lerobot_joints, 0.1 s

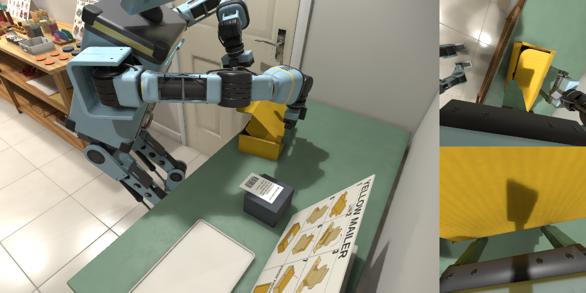R joints 119 2 -111 55 -76 75 68, 608 -28 68, -1 0 -100, 30 95 -1, 110. L joints 142 30 -105 127 -90 72 -12, 417 77 211, 27 -8 -96, 91 -30 29, 0. Torso joints 403. Base. Camera 438 -924 715, -9 77 -64, 99 11 0
{"right_j1.pos": 118.7, "right_j2.pos": 2.3, "right_j3.pos": -111.0, "right_j4.pos": 55.1, "right_j5.pos": -76.0, "right_j6.pos": 74.5, "right_j7.pos": 67.8, "right_grip.pos": 100, "left_j1.pos": 142.4, "left_j2.pos": 30.4, "left_j3.pos": -105.3, "left_j4.pos": 127.1, "left_j5.pos": -90.1, "left_j6.pos": 71.9, "left_j7.pos": -11.6, "left_grip.pos": 0, "t1.pos": 403.3, "forward.pos": 0.0, "left.pos": 0.0, "turn_left.pos": 0.0}

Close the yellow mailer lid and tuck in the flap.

{"right_j1.pos": 118.6, "right_j2.pos": 2.3, "right_j3.pos": -111.0, "right_j4.pos": 54.8, "right_j5.pos": -75.9, "right_j6.pos": 74.5, "right_j7.pos": 67.6, "right_grip.pos": 100, "left_j1.pos": 141.5, "left_j2.pos": 29.0, "left_j3.pos": -104.7, "left_j4.pos": 121.7, "left_j5.pos": -87.7, "left_j6.pos": 72.7, "left_j7.pos": -16.0, "left_grip.pos": 36, "t1.pos": 403.3, "forward.pos": 0.1, "left.pos": 0.0, "turn_left.pos": 0.0}
